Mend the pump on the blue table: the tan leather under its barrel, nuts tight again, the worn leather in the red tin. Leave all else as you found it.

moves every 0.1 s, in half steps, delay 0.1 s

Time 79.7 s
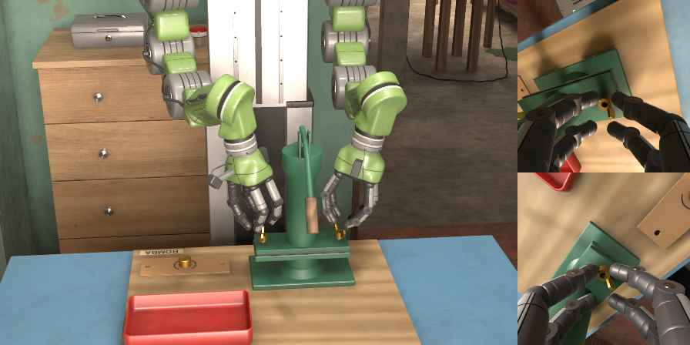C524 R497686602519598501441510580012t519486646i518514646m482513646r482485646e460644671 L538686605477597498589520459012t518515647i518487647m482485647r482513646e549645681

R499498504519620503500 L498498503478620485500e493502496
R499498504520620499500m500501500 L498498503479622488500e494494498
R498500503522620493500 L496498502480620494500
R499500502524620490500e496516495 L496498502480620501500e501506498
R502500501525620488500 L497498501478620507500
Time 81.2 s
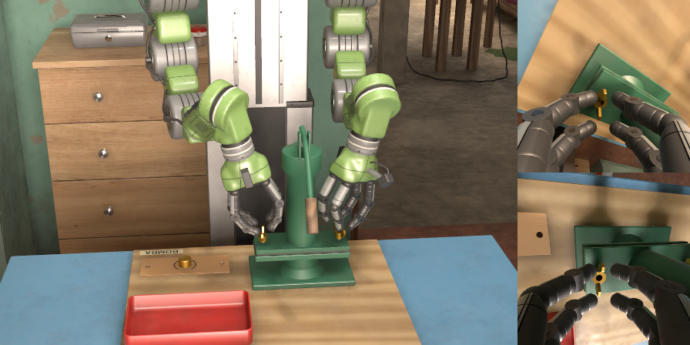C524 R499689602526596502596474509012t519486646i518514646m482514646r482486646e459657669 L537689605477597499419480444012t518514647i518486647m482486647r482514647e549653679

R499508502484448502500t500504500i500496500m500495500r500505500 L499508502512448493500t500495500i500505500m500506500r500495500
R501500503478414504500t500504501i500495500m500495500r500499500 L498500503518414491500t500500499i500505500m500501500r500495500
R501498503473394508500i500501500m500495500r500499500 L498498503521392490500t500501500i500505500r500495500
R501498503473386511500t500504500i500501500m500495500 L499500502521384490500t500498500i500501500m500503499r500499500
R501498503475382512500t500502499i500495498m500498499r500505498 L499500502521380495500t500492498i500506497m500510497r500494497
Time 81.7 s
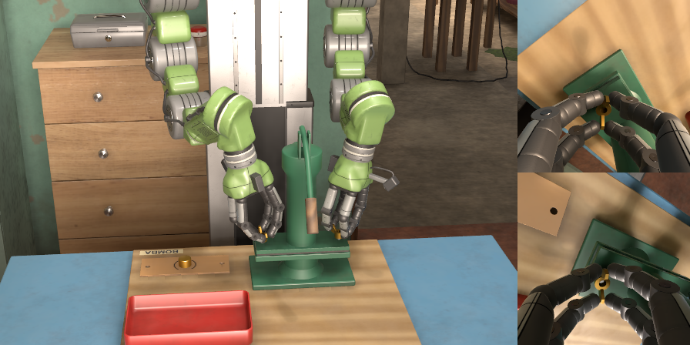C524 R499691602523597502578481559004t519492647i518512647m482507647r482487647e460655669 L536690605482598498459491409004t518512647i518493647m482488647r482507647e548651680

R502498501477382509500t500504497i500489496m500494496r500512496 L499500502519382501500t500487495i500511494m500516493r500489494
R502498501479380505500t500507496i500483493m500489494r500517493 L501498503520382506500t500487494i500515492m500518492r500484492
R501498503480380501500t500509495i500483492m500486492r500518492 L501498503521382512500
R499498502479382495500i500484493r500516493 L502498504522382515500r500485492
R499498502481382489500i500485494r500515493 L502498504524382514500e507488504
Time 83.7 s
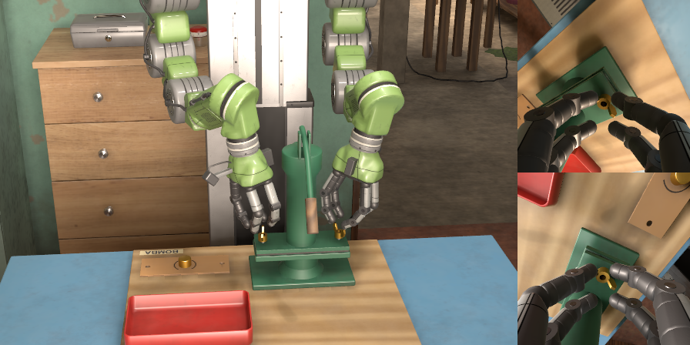C524 R497685601515599501470503595013t519485647i518515646m482514646r482485647e461647669 L538686605480598499571513431014t518515647i518486647m482485647r482514647e549647679

R498500503521620497500m500501500e499506497 L495498504478620490500r500501500e496494499
R499498502522620493500e499500494 L497500505480622494500e497500501
R500498500524620490500 L499498502480622501500
R501500503525620488500e495512497 L497500501479620505500e504510498
R503504502528618490500t500499500 L496502499476616510500
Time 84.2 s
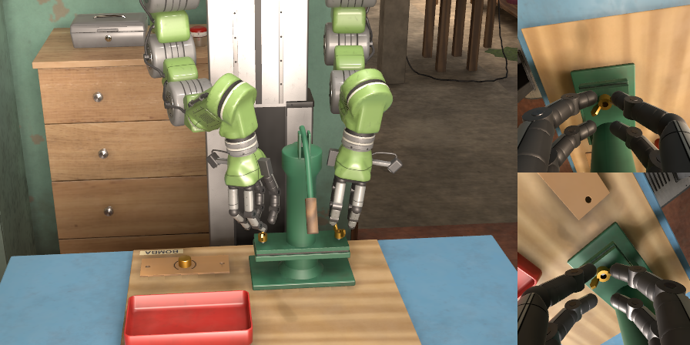C524 R497685602521598502570484570013t519485647i518515646m482515646r482485647e459650670 L538685605484599499471494404014t519515647i518485647m482485647r482515647e548647679

R508508503527608492500t500503500i500498501m500498500r500503500 L493506503476608510500t500497500i500503500m500504500r500497500
R506518502519576496500t500505500i500496501m500495500r500505500 L495518504483578508500t500494500i500505500m500506500r500495500
R502528504510538499500t500505500 L497528501491538503500i500505500m500506500r500495500
R499522502497490501500t500505500i500494500m500495500r500505500 L499522502503490499500t500494500i500505500m500506500r500494500
R499510502487448501500t500505500i500494500m500495500r500499500 L499508502511448495500t500500499i500505500m500502500r500494500
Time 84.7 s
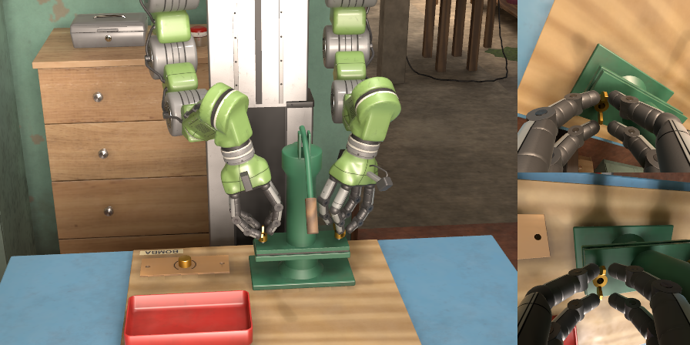C524 R499689602527596502596473508007t519489647i518512647m482512647r482488647e459654670 L537689605477597498419480445006t519511647i518489647m482489647r482511647e549652679

R501500503478414504500t500505500i500499499m500495500r500499500 L498500503518414491500i500505500m500501499r500494500
R502498504473394508500m500495500 L498500503521392490500t500496499i500502499m500505498r500497499
R501500503473384511500t500503498i500491496m500496498r500509497 L497500501522382493500t500490497i500507496m500512495r500493496
R502500501475382512500t500506496i500483493m500491495r500517493 L499500502521382495500t500486495i500513493m500518492r500488493
R502498501477382509500t500509495i500477490m500486492r500522490 L501498503519382501500t500487494i500516492m500519491r500485492
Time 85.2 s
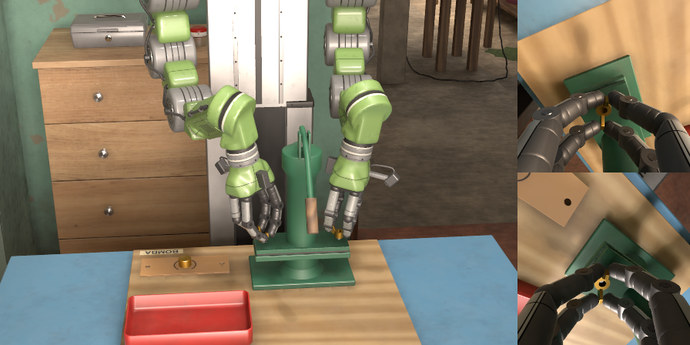C524 R499690602519598502556488582001t519494646i518511647m482505646r482488647e461650670 L536690605485599499490497400000t519509647i518493646m482491647r482507647e547647680

R501498503479382505500i500480491r500519491 L501498503520382506500
R501498503480382501500t499510495i500482492r500517492 L501498503521382512500i500516492
R499498502480382494500i500483493 L502498504522382515500
R499498502479380488500 L502498504524382514500e507494504
R498498503478382485500 L502498504527384513500
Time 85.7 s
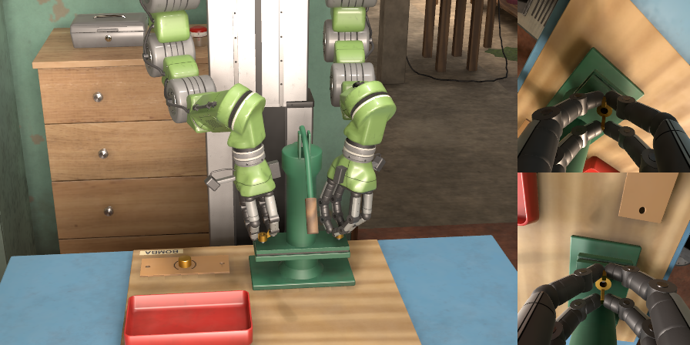C524 R499691602516599501454506589000t518494646i518508646m482505646r482490646e460646671 L537690605479598498582517445000t519508646i518493646m482492647r482507646e549642682

R498498503477382484500 L501498503529384510500e504500501
R499498502474384485500 L499498504530386506500e501504498
R501498503475396488500 L498498503529396500500
R501496503478412493500t500509496i500488495m500490495r500513494 L498498503524412497500t500491496i500513493m500514494r500491496e497500493
R501482503488452497500t500503499i500496498m500497499r500505498 L498484503513452499500t500497499i500504498m500505498r500497499
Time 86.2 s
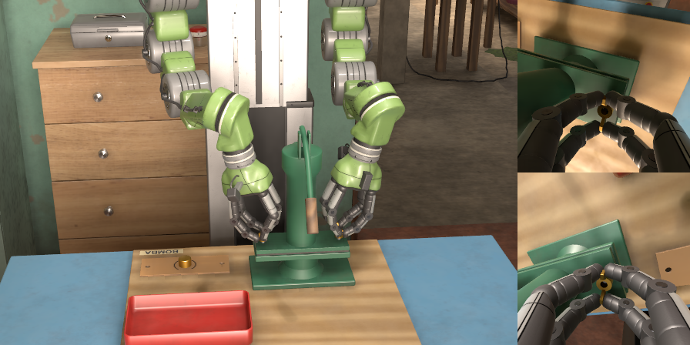C524 R498691602525597502404525515000t518493646i518508647m482505645r482490647e458644673 L537690605475597498591524535000t519508647i518493646m482491647r482505645e549642682

R501468503498496499500t500499500i500500499m500501501r500499500 L498472503503496502500t500501500i500499500m500499500r500501501
R498466503511550502500t500499500i500500499m500501500 L503468502489548505500t500501500i500499500r500501500
R492476504523590506500t500498499i500501499m500501499r500497500 L507476504476590503500t500502499i500497500m500498499r500501499
R492492504527612511500t500494500i500505500m500506500r500494500 L507492504471612500500t500504500i500494500m500495500r500504500
R496498499526618515500t500493500i500506500m500508501 L504498501470616494500t500505500i500493500m500494500r500507501
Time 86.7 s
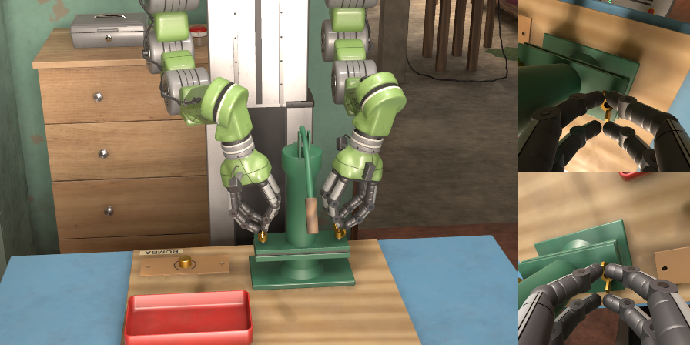C524 R498685602525597502407523527001t518492646i518509646m482506645r482489647e458643672 L537685605474597498594525523002t519510647i518492646m482490647r482507645e549642682

R498500499524620514500m500507501r500497500 L503500499471618490500t500504500
R500498500521620512500 L500500500473620487500m500498500r500504501
R501498503520622509500e506506494 L499498502477620484500e492510490
R499498504519622503500m500501500e503498495 L498498503478620485500r500502500e492500494
R498500503520620499500e500496500 L497498505479620488500e494496498
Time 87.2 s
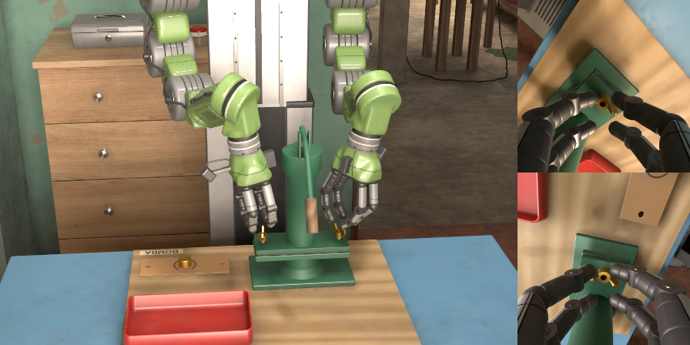C524 R497685601515599501491500600014t518485646i518515646m482514646r482485646e461645670 L538685605483598499555509417014t519515647i518485646m482485647r482514647e548646679

R498500503522622493500e498496499 L496498502480622494500r500501500e497498501
R501500503524622490500 L496498502480622501500
R502500501525620488500 L497500501478622507500
R504502501528616490500 L496502499476618510500
R508504503527606492500 L494504501476608510500
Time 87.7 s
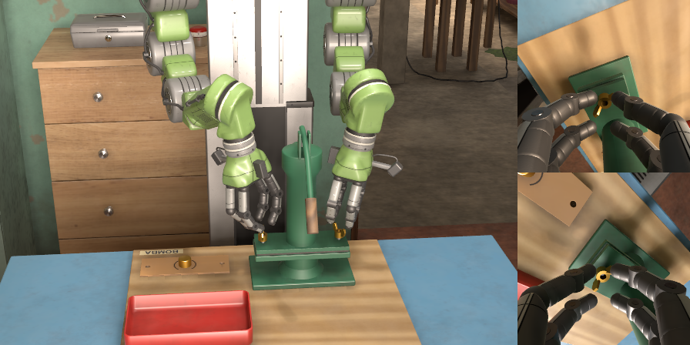C524 R497685602522597501577481561014t518485646i518515646m482515646r482485646e459647670 L538685605483599499461492408014t519515647i518485646m482485647r482515646e548648679

R506502502517568497500 L496502502486566507500
L498500503493526503500
hold
R498500503501500498500
hold
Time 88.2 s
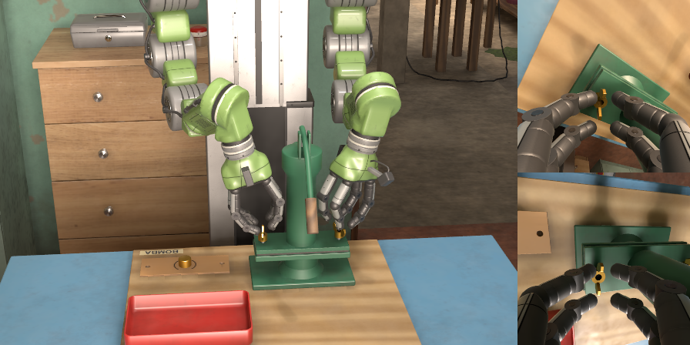C524 R499686602526596502596474513014t518485646i518515646m482515646r482485646e459651670 L537686605477597498422480441014t519515647i518485646m482485647r482515646e549651679

L499500502
R499500502t500503500i500498500m500498500r500502500 L499502502t500497500i500502500m500503500r500498500
R501514503502508501500t500505500i500496500m500496500r500505500 L499514502499510502500t500495500i500504500m500505500r500495500
R501526503504518501500 L501526503496518502500t500495500i500504500m500505500
R499522502t500505500i500496500m500496500r500505500 L501522503t500495500i500504500m500505500r500495500
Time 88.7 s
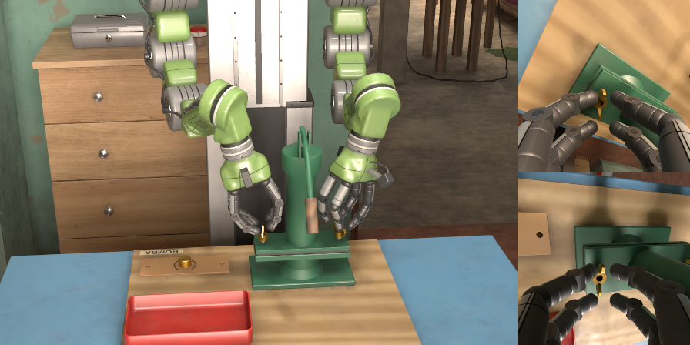C524 R499687602527596502596473510010t518487647i518514646m482513646r482486647e459651670 L536687605476597498420480443010t519513647i518487646m482487647r482514647e549652679

R499510502500502500500t500505500i500496500m500496500r500505500 L502508501498502499500t500495500i500504500m500505500r500495500
R499500502493476500500t500505500i500496500m500496500r500505500 L499500502504482498500t500501500i500504500m500506500r500495500
R501498503487450501500t500502500i500501500m500495500r500499500 L499500502509462497500t500501499i500505500m500500499r500495500
R501500503481424504500t500499500m500495500r500499499 L499500502513442495500t500497499i500501499m500504498r500498499
R502500501477406506500t500503498i500494497m500496498r500507497 L498500503516430491500t500491497i500505497m500510495r500493496
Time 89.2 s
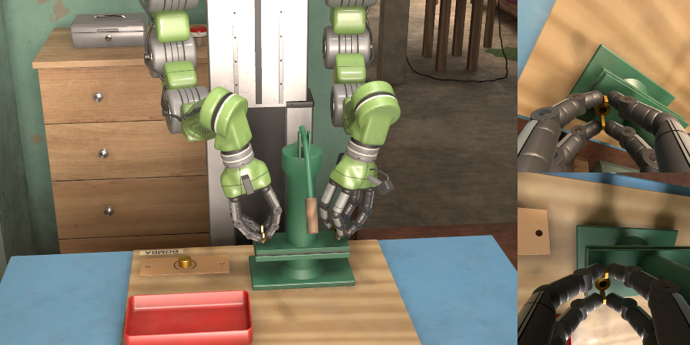C524 R498690602526597502594474522002t518493647i518511647m482508647r482490648e459652670 L537690605477597498425481437003t519511647i518492647m482490648r482508647e549654679

R502500501474398509500t500508496i500487495m500491495r500515494 L498500503516424491500t500487495i500510495m500518492r500488494
R502498501476396510500t500512494i500481492m500486492r500521491 L499498502514422493500t500486494i500514493m500519491r500484492
R502496504479396510500t500511495m500485492 L499498502513422495500r500484492
R502496504481396507500r500518492 L501498503512422496500m500517492
R502496504483394503500m500485492 L499498504508422498500t500489495i500515493
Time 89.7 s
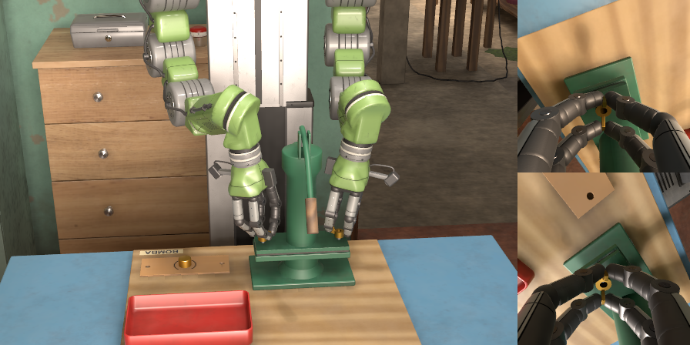C524 R499691602517599502541491591000t518495646i518510646m482506646r482491647e461648670 L536690605485599499481496402000t519507646i518492646m482492646r482507646e548650680

R501496503488396499500 L499498504504424501500
R501496503494404498500 L499498504502430501500
R502496501498418499500 L499496504500440500500
R502492501498446499500i500485494 L499492504500458500500
R501486503498472499500 L501486503500478500500
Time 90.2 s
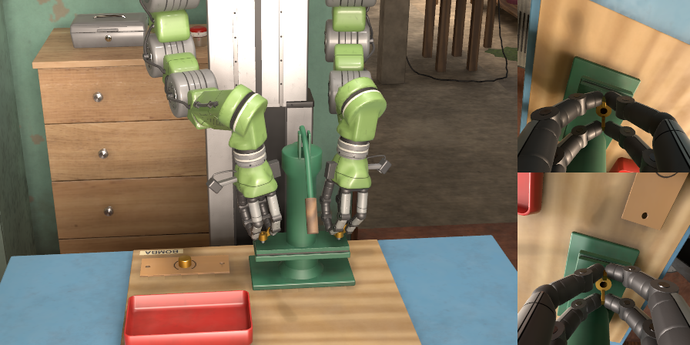C524 R499690602512599507452499588000t519494646i518509646m482506646r482491647e462641667 L536690605488599493547500412000t519507646i518492646m482492647r482507646e547647684

R501478503500490500500 L501478503500492500500
R501474503 L499474502
R499482502 L499484502500500500500
hold
hold
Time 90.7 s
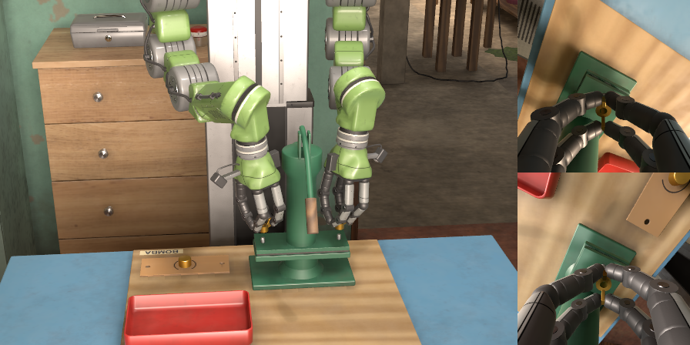C524 R499686602511599508445500584000t519494646i518509646m482506646r482491647e463638667 L537686605488599492553500415000t519507646i518492646m482492647r482507646e547645684

hold
R476498486 L525498505
R451500469 L554500505
R427512451e481488471 L576516505
R419530445 L580538506
